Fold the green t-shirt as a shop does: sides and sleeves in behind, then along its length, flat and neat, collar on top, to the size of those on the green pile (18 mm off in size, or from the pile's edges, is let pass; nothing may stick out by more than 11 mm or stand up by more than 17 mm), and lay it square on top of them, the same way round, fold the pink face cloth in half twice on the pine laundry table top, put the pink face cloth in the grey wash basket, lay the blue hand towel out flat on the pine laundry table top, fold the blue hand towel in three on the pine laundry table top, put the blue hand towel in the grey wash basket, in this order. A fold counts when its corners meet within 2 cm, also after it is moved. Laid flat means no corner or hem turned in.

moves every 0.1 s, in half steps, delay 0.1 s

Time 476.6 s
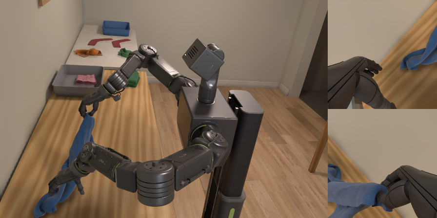C527 R435664538483598495406483472001t512537602i516551605m502551605r490545602l477546592e489619618 L434695456500600500600500495081t512510603i517411604m503410605r489410602l476412586e507631401

R518424516496500509500
R516428515496500511500
R516434515498500511500
R513438513496500511500
R513442511496500511500
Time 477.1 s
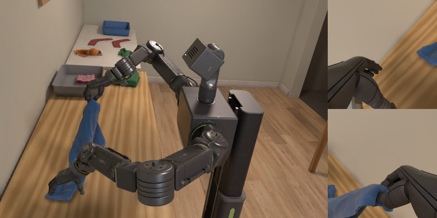C527 R438647541476597493407474472001t512537602i516551605m502551605r490545602l477546592e496615622 L434695456500600500600500495081t512510603i517411604m503410605r489410602l476412586e507630401

R511446512496500511500
R509450510498500511500
R509452510498500511500
R506468507497500507500
R505484503
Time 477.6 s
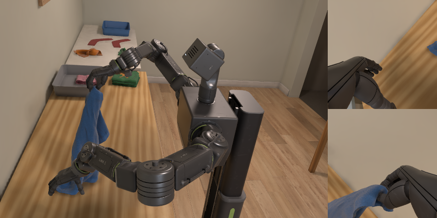C527 R440636544468594491410466473001t512537602i516551605m502551605r490545602l477546592e501614625 L434695456500600500600500495081t512510603i517411604m503410605r489410602l476412586e507630401

hold
hold
hold
hold
hold
